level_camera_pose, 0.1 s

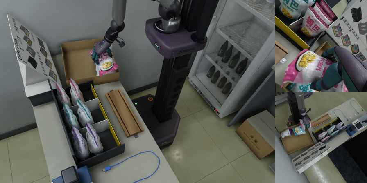R -135 877 947, 4 99 14, -86 11 -50, 72, tips 15 -1 124, 20 87 126, 4 86 126, -12 82 122, -28 83 109. Base. Camera 1896, 6 77 63, 100 -8 0
R466719487504599514414511450072t500500500i500500500m500500500r500500500l500500500 B500500500

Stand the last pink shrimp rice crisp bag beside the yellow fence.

R471721480489596525419506442057t499503500i500498500m500499500r500499500
